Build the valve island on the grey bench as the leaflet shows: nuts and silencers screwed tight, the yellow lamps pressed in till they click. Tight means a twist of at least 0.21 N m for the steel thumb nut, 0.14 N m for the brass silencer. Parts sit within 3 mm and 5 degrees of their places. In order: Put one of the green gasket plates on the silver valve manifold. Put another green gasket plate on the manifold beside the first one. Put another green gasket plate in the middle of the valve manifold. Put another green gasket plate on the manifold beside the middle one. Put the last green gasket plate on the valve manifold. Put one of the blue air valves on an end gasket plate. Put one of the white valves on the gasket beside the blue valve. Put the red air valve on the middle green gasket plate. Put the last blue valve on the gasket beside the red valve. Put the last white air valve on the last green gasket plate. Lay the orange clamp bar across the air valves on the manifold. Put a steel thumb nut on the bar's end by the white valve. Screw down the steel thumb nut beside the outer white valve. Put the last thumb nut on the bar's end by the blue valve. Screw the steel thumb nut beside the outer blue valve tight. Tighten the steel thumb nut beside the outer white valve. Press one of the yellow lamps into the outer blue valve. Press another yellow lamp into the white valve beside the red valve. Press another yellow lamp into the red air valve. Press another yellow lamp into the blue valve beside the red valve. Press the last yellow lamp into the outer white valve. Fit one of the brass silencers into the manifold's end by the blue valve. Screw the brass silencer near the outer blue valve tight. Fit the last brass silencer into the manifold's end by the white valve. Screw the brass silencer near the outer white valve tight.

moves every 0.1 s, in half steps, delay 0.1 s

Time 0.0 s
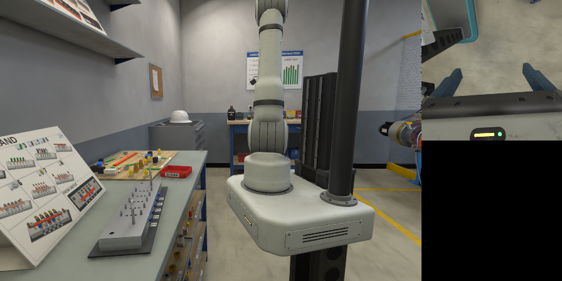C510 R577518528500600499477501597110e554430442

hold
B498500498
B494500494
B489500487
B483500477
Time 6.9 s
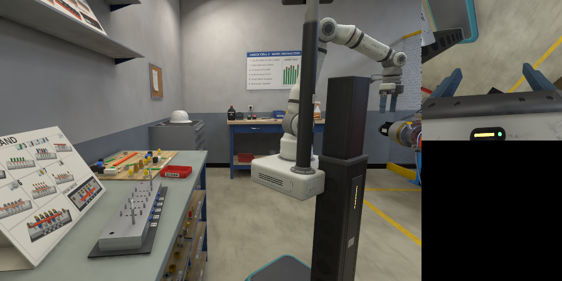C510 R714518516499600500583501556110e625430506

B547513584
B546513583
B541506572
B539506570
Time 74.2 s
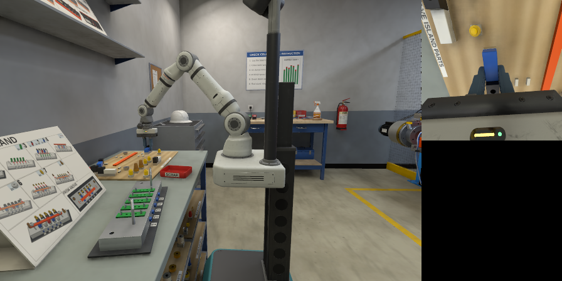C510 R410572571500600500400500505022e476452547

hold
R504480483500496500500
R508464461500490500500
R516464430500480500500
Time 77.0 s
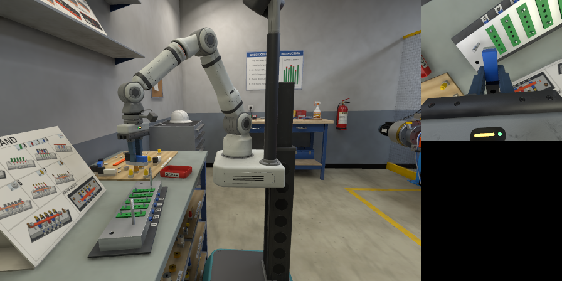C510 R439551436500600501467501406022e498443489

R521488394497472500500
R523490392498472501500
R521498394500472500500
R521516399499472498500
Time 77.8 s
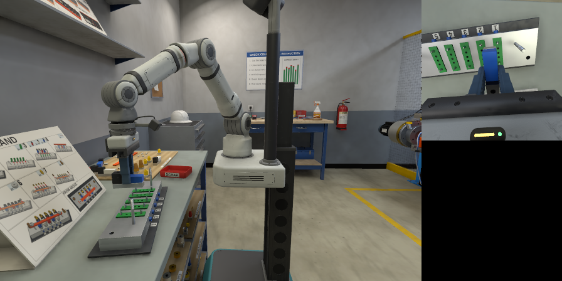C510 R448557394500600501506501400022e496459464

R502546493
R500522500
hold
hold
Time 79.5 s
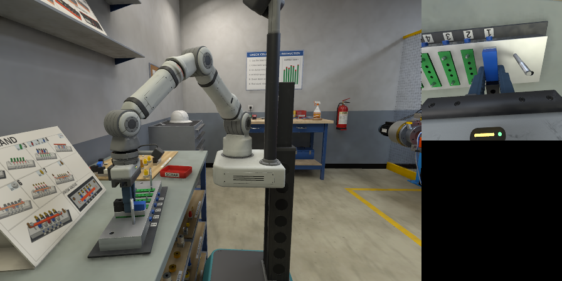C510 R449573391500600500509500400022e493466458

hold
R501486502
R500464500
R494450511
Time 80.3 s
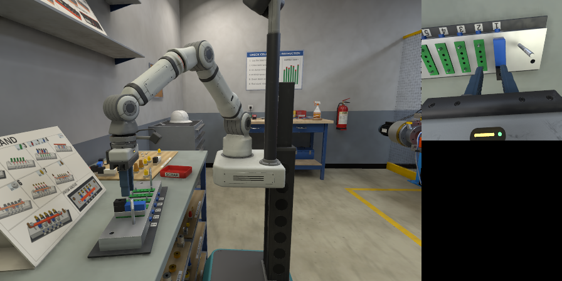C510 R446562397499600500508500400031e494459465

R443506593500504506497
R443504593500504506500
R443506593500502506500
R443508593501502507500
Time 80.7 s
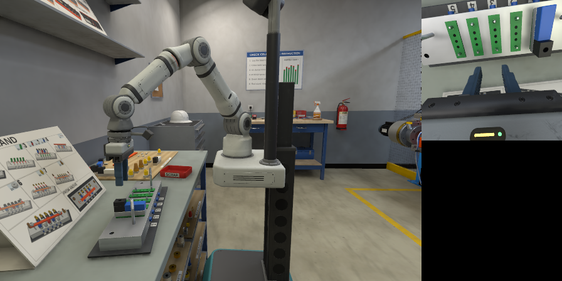C510 R435563414496600500506500400035e490454475

R443506593501504507500
R444506591502504506500
R444506591501504504500
R443506593500504506500
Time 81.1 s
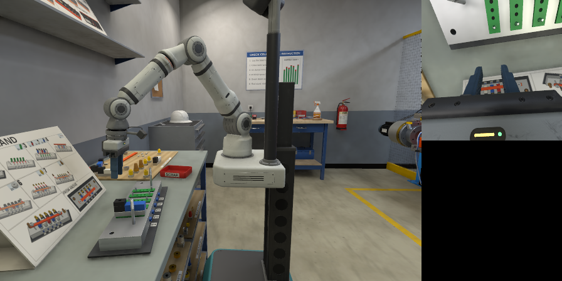C510 R421564437491600500503500400033e486451484

R443506593501504507500
R443506593501504507500
R443506590501504507500
R444506591
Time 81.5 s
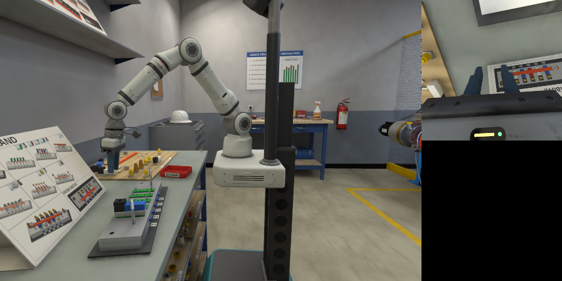C510 R408566457487599500500500400033e481451493

R444506591502502506500
R442506591501504507500
R443506593501504507500
R443506590501504507500
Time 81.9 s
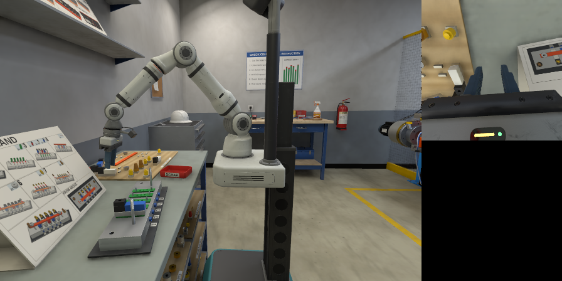C510 R396567476483598501498500400033e475452502

R446504584
R456504571501502504500
R470504550501502504500
R483500529
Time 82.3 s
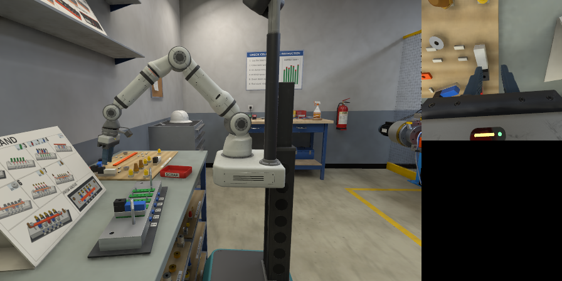C510 R384569494479598501496500400033e470455510

R494498511
hold
hold
R500500500
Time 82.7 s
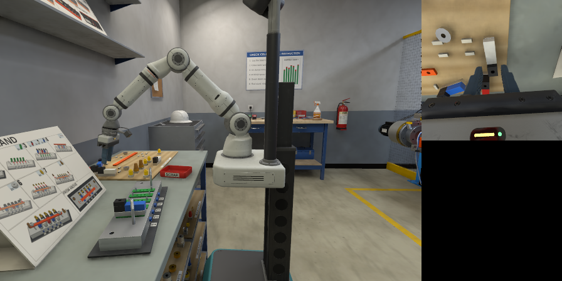C510 R382569498478598501496500400033e469456512

R497510500500498506500
R493526501500494518500
R494538500500494518500
R499544498501496510500
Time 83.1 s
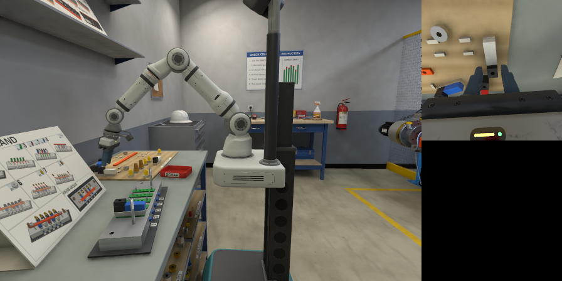C510 R381573498470595501498500400033e469456512

R500542500
R500532500
R500518500
hold
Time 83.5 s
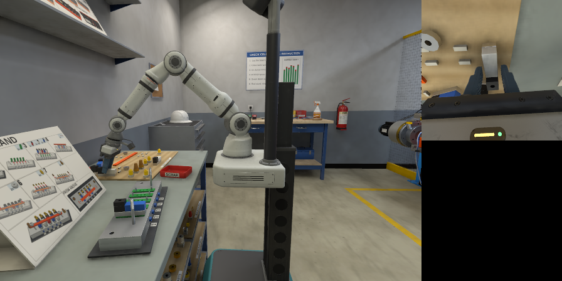C510 R381581498468595501499500400033e466459511

hold
R501498502498500501477
hold
R500500500
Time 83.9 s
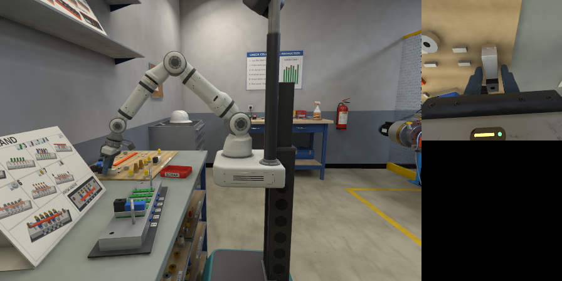C510 R381581498468595500499500400032e465459511

hold
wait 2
R500498500
R500490500
R500480500
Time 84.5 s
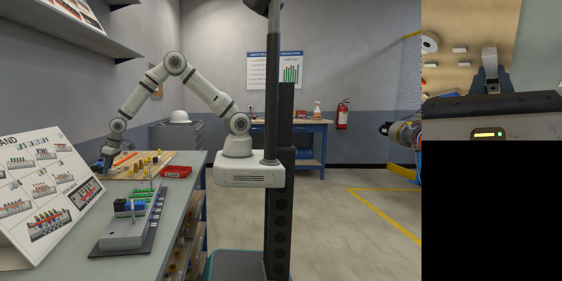C510 R381581498468595500499500400022e465459511

R501468502
R501462502
R500464500
R500470500
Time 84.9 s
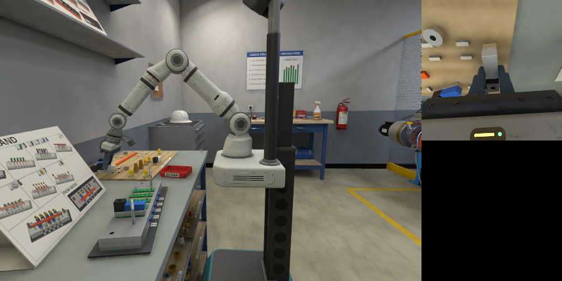C510 R381575498468595500499500400022e468456512

R502482499
hold
R500498500
hold
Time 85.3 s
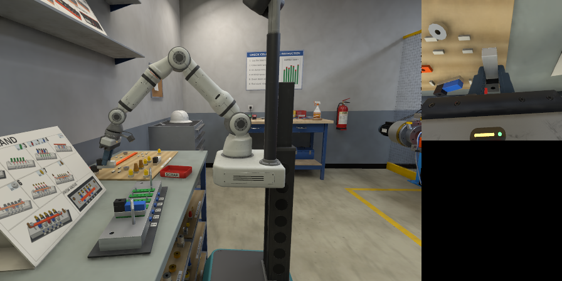C510 R381571498468595500499500400022e470455512

R503496497
R514482482
R526468463
R545470436500498500500
R557482416
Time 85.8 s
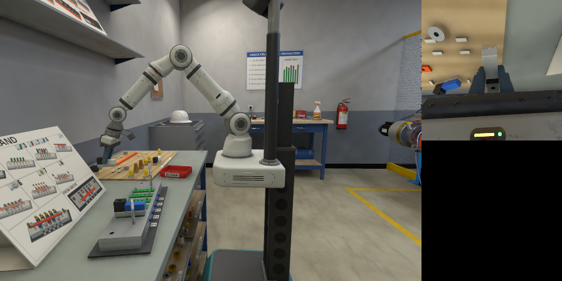C510 R382569496468595500499500400022e473452510

R564492406502496499500
R564494406
R564494406500496500500
R564496406
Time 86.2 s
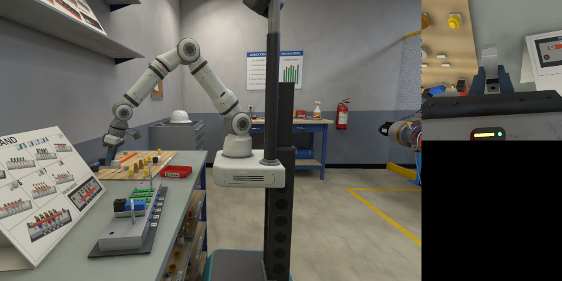C510 R397565475468595500501501400022e481448502

R564496406499498498500
R564494406499496498500
R566496408
R566496408
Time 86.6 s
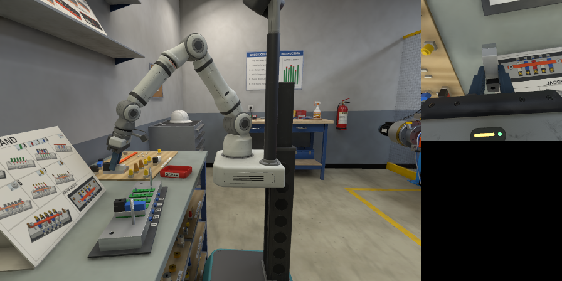C510 R410564455468595499503501400022e488446493

R564496406500498500500
R564494406500496500500
R564494406
R563496408499496498500
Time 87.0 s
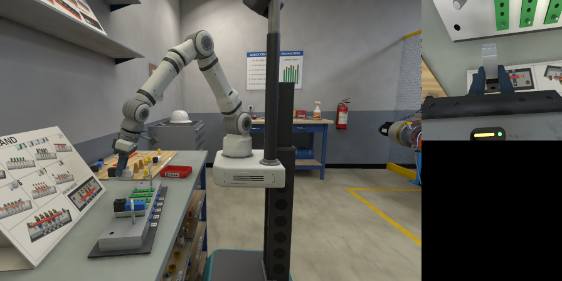C510 R425563435467594499505501400022e495446484

R563496408
R561496406499496498500
R561500409
R556508419498498501500
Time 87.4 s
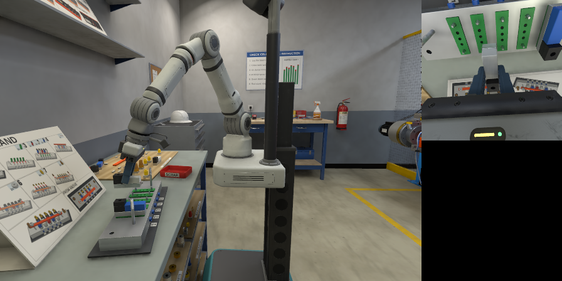C510 R437562417468595498507501400022e501448475

R539518444498498501500
R522524470
R506516489
hold
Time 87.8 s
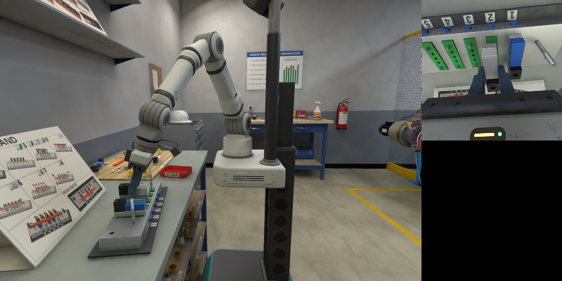C510 R448566402467594497509500400022e504452467

R500498500
hold
R500500500
R499508498
R496514498
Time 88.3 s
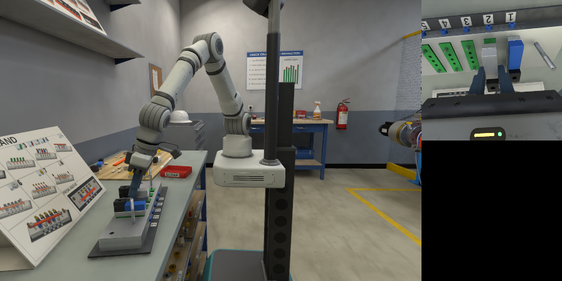C510 R448567401467594497509500400022e503453467

R496516498
R500516500
R501516502
R500516500
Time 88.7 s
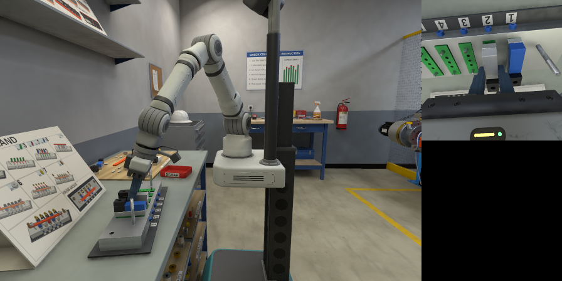C510 R447570401467594497509500400022e502455465

R500510500
hold
hold
R500504500500500500515
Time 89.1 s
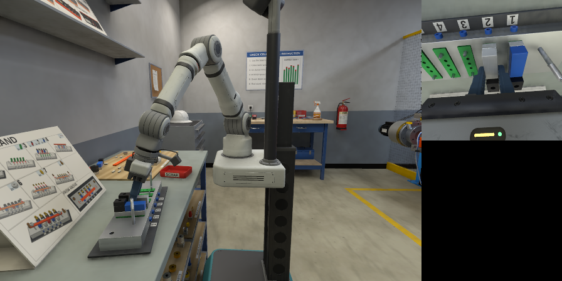C510 R447572401467594497509500400022e502455465

R500504500500500500508
R500504500
hold
hold
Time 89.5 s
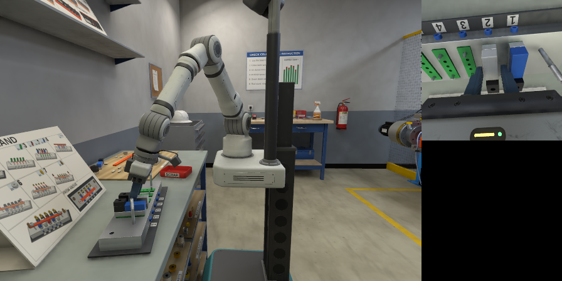C510 R447573401467594497509500400030e502456464

hold
R500486500
R500464500
R491448511
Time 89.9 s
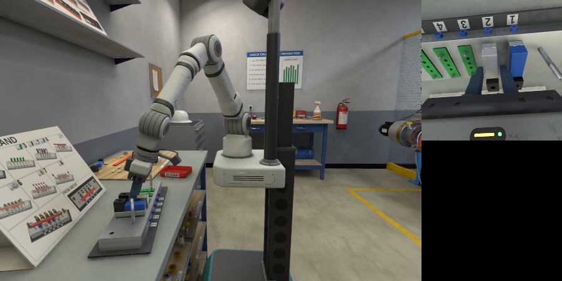C510 R447571401467594497509500400030e502455465

R475442530500502500500
R455454552500504497505
R440476571500506497500
R431494582500506497500
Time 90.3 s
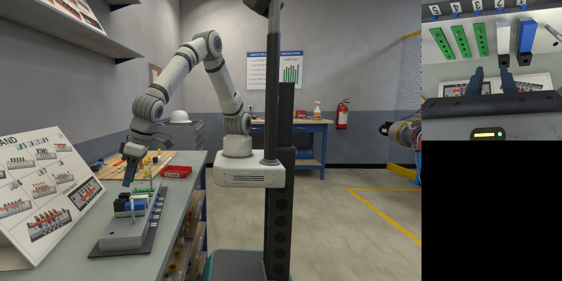C510 R442561407468595497508500400030e502450472

R428498585502506499500
R426498586502506499497
R428500585500506497500
R428500585500504497500
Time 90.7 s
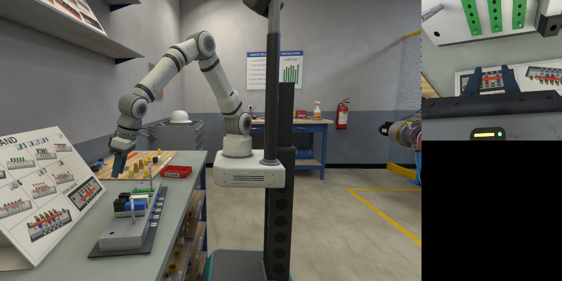C510 R424560427470595499503500400032e496448481

R428498585502504499500
R428498585502506499500
R428498585502506499500
R428498585500506500500
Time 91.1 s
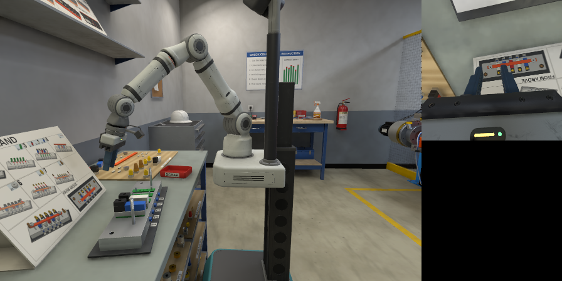C510 R409560445472596500499500400032e488448488

R428498585499506498500
R428498585500506497500
R428498585502506499500
R428498585502506499500
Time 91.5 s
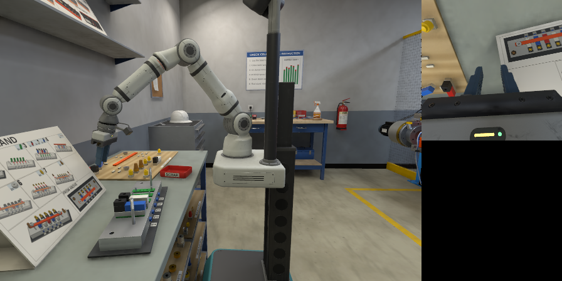C510 R393560464474596501495500400032e480451496

R428498585502506499500
R425498584499506498500
R428498585499506498500
R428500585502504499500
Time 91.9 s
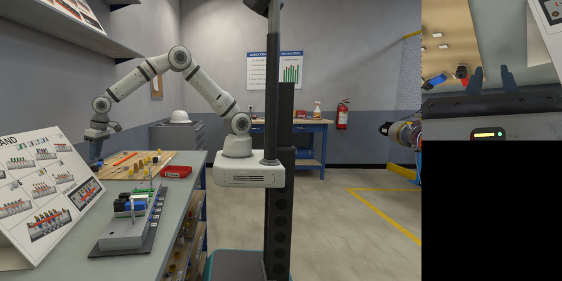C510 R379559480475597502491500400032e471456504

R428504585502504499500
R431514579502506499500
R439530572500506500500
R454540554500504500500
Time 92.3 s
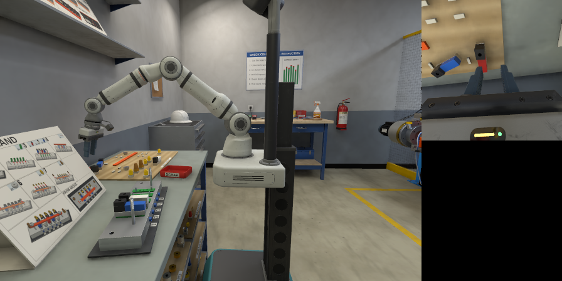C510 R362561500477597503487500401032e461464511

R475540530
R491528511
R498514501
R500502500500500500500
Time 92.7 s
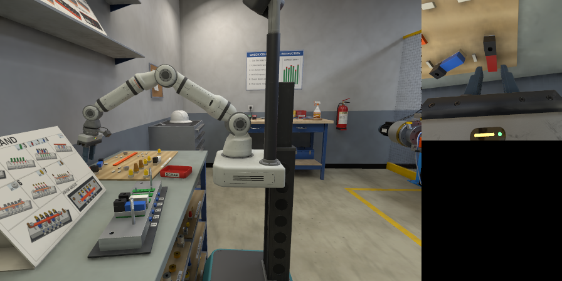C510 R357569506478597504485500401032e454472515

hold
hold
hold
R502520499
R503542500
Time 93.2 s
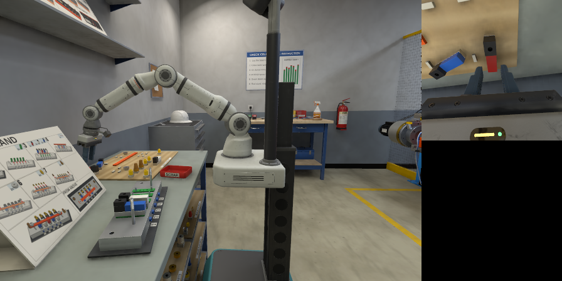C510 R357569505478597503485500401032e454472515

R503550500
R500544500
R500532500
R500524500
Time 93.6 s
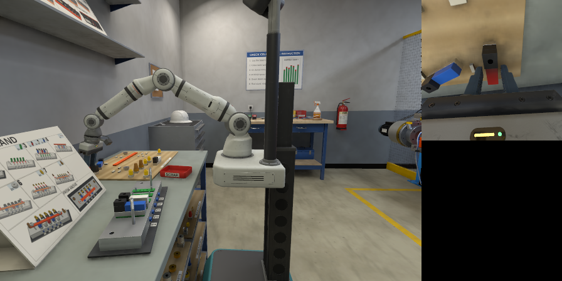C510 R357578505478597504485500401032e452476514

hold
R500502500
R500498500500500500478
hold
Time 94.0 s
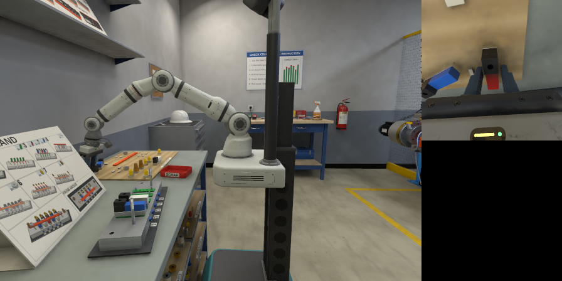C510 R357581505478597504486500401032e451478514

hold
hold
hold
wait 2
R502490499
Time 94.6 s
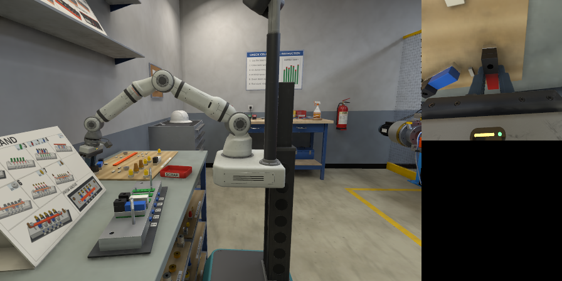C510 R357581505478597504486500401022e451478514

R502480499
R500468500
R500462500
R501462502
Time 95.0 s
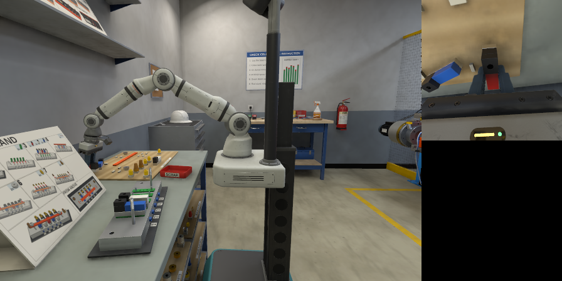C510 R357577505478597504486500401022e452476514

R501468502
R500480500
hold
hold
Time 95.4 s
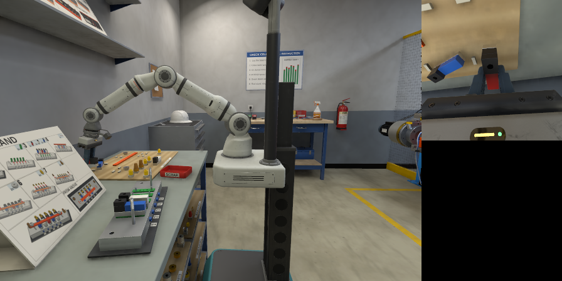C510 R357571505478597504485500401022e454473514

hold
R512482489500510500500
R526468475500522500500
R547468453500542500500
R565482438500558500500
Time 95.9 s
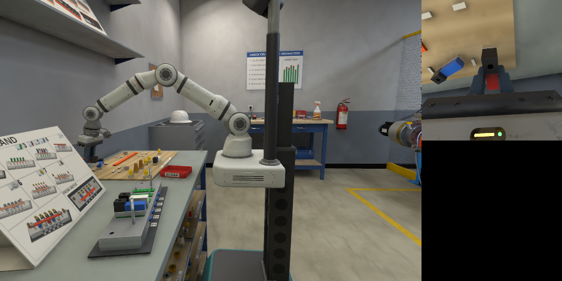C510 R359568503478597505478500403022e456470513

R573490428500566500500
R576494426499570498500
R577496424499570498500
R576496423499570498500
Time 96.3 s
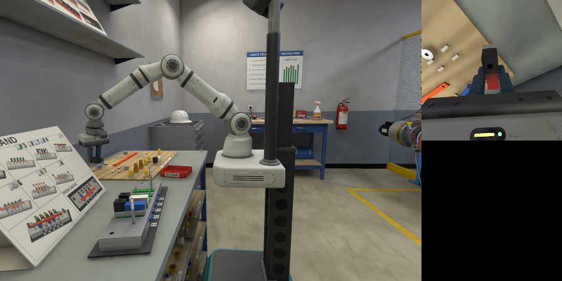C510 R374566488482597514436500423022e463463503

R576494423500570497500
R576494426500570497500
R577496424499570498500
R576496423499570498500
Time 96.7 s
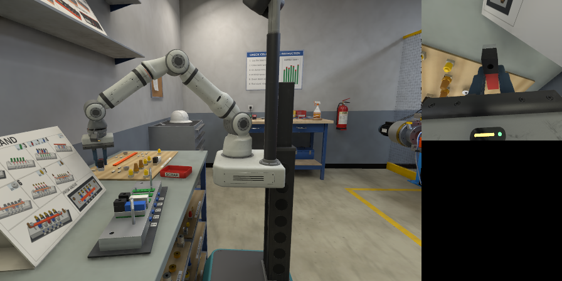C510 R391565472492597522406500465022e469461494

R576496423499570498500
R575496421499570498500
R576494420499570498500
R576494420499570498500
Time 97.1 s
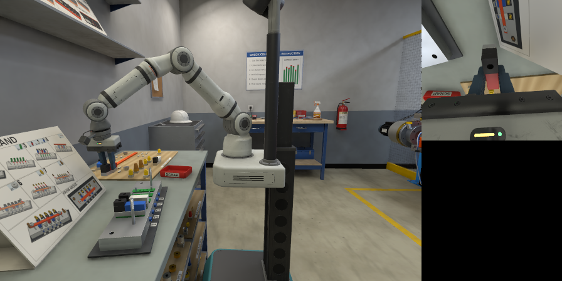C510 R407564455503597522401500517022e474460486

R576494420499570498500
R576494420499572498500
R575494418499572498500
R575496418499570498500
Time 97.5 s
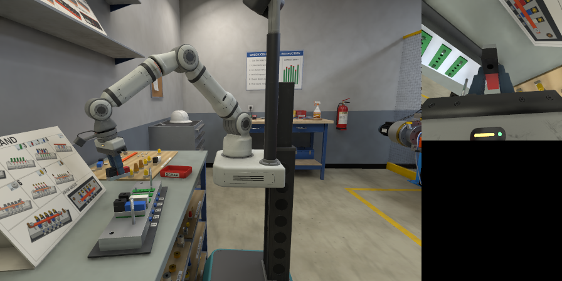C510 R424563438514597518423499564022e479459479

R572496418499570498500
R570496420500568500500
R563502429500560500500
R552510441497550500500
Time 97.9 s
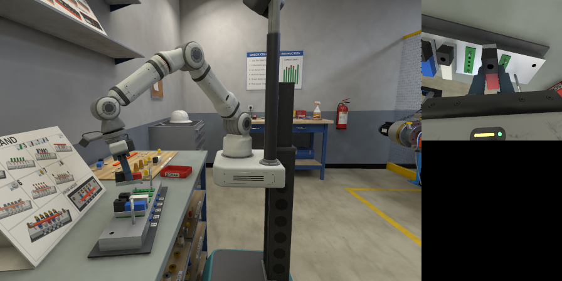C510 R440562421520597509465499594022e485459473

R534520463497534500500
R517522480497518500500
R506516492
R500504500500502500500
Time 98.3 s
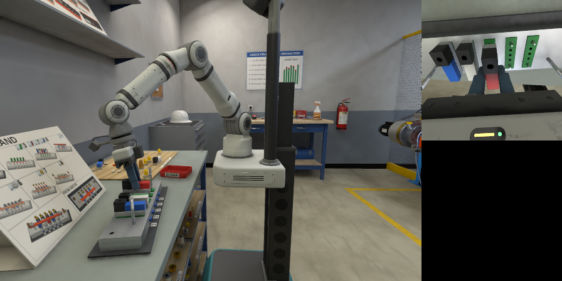C510 R448566412522598502490500600022e488459470

R498498501
hold
R500500500
R501508502
